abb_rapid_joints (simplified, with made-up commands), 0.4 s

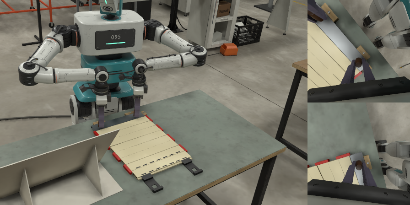R joints 76 40 -90 124 -105 88 9, 346 -130 30, 1 1 -100, -97 25 -1, 25. L joints 82 27 -98 125 76 -85 -12, 309 68 28, 1 0 -100, -93 36 -1, 25. Torso joints 391. Base. Camera 1732 -557 1006, -77 39 -50, 41 91 8
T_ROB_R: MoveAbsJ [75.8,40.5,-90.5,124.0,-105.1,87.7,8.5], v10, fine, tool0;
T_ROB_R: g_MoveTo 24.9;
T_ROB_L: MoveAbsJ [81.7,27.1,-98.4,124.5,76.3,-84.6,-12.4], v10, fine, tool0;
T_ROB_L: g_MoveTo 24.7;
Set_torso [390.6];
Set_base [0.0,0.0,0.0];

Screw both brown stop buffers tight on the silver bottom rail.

T_ROB_R: MoveAbsJ [75.8,40.4,-90.5,123.9,-105.0,87.7,8.5], v10, fine, tool0;
T_ROB_R: g_MoveTo 36.9;
T_ROB_L: MoveAbsJ [81.6,27.1,-98.3,124.4,76.4,-84.5,-12.5], v10, fine, tool0;
T_ROB_L: g_MoveTo 36.7;
Set_base [0.1,0.1,0.0];
